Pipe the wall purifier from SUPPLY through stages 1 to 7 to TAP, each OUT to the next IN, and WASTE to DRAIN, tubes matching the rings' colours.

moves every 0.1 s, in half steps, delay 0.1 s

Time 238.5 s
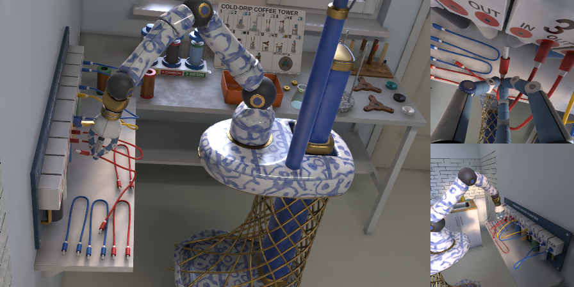C536 R450775589478597497509505599002t500488645i507504643m496505642e511675644

R493494504501508485500
R485490506502514473500
R482486502502516465500
R484486500503516467500
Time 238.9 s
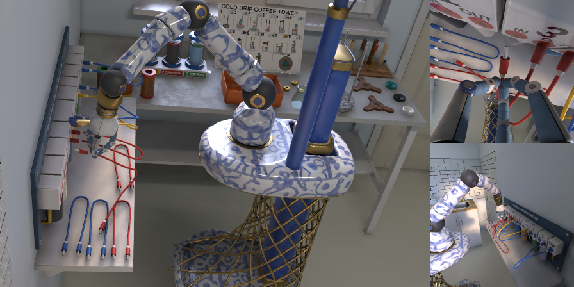C536 R449774589487599499515503599002t500488645i507504643m496505642e508678644

R487490499501510479500
R489496498
R492498500
R492500500
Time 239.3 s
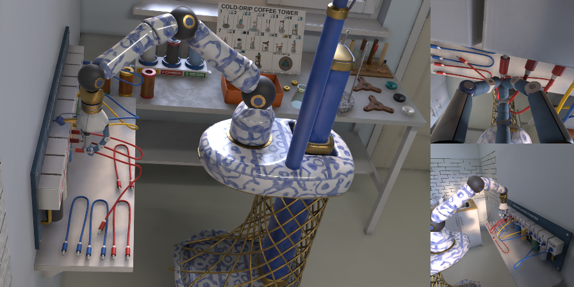C536 R446772589503600500522499597002t500488645i507504643m496505642e502685642

R492500500
R491498498500502502500e494508501
R493496497499504506500
R495494497498506511500
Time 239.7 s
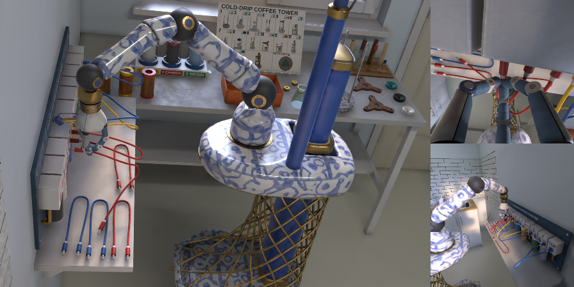C536 R445772589503600500523499597002t500488645i507504643m496505643e501686642

R497490497497506515500
R497490497498506517500
R497490497499506515500
R495492497498506511500
